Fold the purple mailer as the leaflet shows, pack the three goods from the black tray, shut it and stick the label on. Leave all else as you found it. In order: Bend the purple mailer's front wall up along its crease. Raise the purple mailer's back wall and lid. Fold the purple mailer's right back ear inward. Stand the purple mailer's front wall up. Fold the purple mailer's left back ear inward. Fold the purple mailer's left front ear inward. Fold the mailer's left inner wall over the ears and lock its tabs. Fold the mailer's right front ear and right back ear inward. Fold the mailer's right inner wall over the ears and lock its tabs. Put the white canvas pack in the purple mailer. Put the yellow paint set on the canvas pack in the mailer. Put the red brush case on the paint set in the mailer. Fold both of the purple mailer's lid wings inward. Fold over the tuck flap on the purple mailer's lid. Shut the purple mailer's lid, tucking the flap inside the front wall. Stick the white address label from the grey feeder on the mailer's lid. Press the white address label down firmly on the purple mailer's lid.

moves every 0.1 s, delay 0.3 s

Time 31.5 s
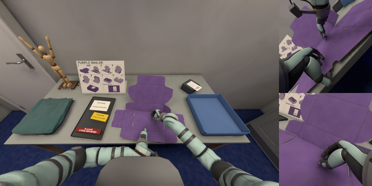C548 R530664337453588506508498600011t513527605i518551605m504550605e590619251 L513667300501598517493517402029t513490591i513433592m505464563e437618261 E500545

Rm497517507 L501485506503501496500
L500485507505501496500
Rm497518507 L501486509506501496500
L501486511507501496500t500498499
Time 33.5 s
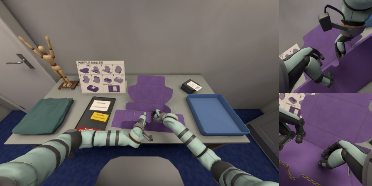C548 R530664337453588506508498600012t513527605i518551605m504551605e590619250 L516654325528587541493544410028t513489590i513433592m505464563e431607277 E500545

L501509510
L500502502498500500500
Rm497518506 L499494493496500501500e494499500
L499491485495500501500t500501500e493501497
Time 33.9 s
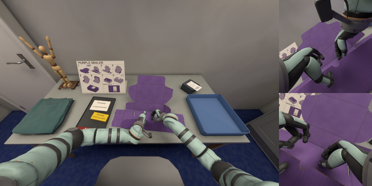C548 R530664337453588506508498600013t513527605i518551605m504553605e590619251 L516656329529587540494543410028t513488590i513433592m505464563e432607279 E500545

Rm497519506 L499492480494500502500e494504493
L499496479493499502500e496505492
L498500479492499501500t500501500e497505492
L499503479492500501500
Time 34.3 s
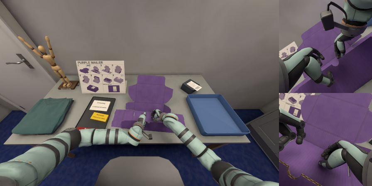C548 R530664336453588506508498600012t513527605i518551605m504551605e590619250 L515653321527590533493536407028t513489590i513433592m505464563e429607276 E500545

L499504482493500501500
L499503490495500501500
hold
hold
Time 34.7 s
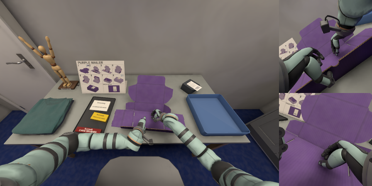C548 R530664337453588506508498600012t513527605i518551605m504551605e590619250 L515653311526594523493526404028t513489590i513433592m505464563e428609272 E500545

hold
Rm496520506
hold
L500501503
hold
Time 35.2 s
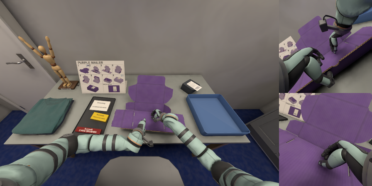C548 R530664337453588506508498600012t513527605i518551605m503551605e590619250 L514654310525594522493524403029t513489591i513433592m505464563e428610272 E500545

hold
Rm497520507
hold
R501511499t500497500i500503500m497524506 L500498502499500499500
R502502498498500499500t500492500i500509500m497531504 L495487500497501498500
R502493498498500498500t500487500i500514500m497538502 L488475499495502496500e480490505
R502484498t500489500i500511500m498534499 L484473502494501494500e474484507
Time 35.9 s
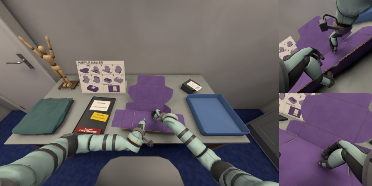C548 R530664337453588506508498600012t513527605i518552605m503551605e590619250 L514654311525594522493524403029t513489591i513433592m505464563e427609272 E500545

R502478496499499499500m500511498 L480475508493500492500
R502475492500499497500m502488500 L473482517492498489500
R501473488501500497500m502481500 L468488525492497486500
R501473485502500496500m502483498 L466491530492497486500
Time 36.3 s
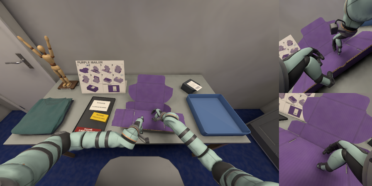C548 R530659334455589504508500600048t513515605i518564605m501587607e591618248 L509644310533593514493517402029t513489591i513433592m505464563e416603272 E500545

R501474481503500494500m501490498 L466493532491496486500e470469503
R500478477504500493500 L467493532491496486500
R498483474504501493500 L468493533491496486500
R496489472505501493500e497505479 L470498532492496486500
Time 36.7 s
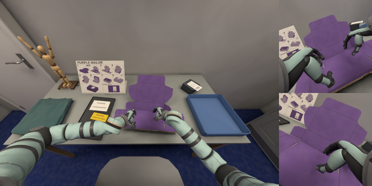C548 R532646328462592507508496600041t513513605i518565605m503567606e593619244 L494639323553585503501503400029t513489591i513433592m505464563e401591273 E500545

R495493470506501493500 L472504532493496486500
R494497470506501493500 L477513533495496488500
R494500470506501492500 L482521533496497489500
R494502470506501492500 L485526532497497490500
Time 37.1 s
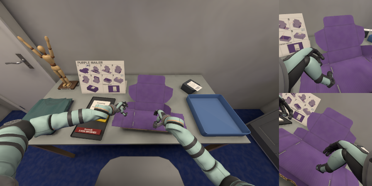C548 R531641318471595514508488599040t513513605i518565605m503566605e591621234 L482638336568573497506491401029t513489591i513433592m505464563e395580275 E500545

R494502472506500493500 L486525530497496491500
R496501482e500499487 L492514518
R499500494501500499500e502499498 L498502506500499499500
L500499499
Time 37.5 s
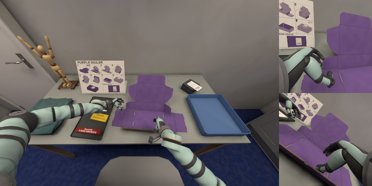C548 R529642305483596524508477597040t513513605i518565605m503566605e589621221 L474648351580560497508483402029t513489591i513433592m505464563e403577285 E500545

hold
hold
L501499499
R501499499 L501499498
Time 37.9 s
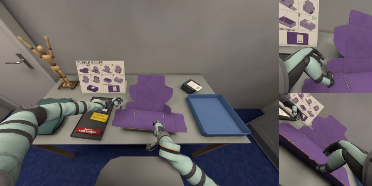C548 R528642302485595526507475597040t513513605i518565605m503566605e589621221 L472650354582558497509482402029t513489591i513433592m505464563e404577286 E500545

R501499498 L501498497
R501499498 L501498497
hold
hold
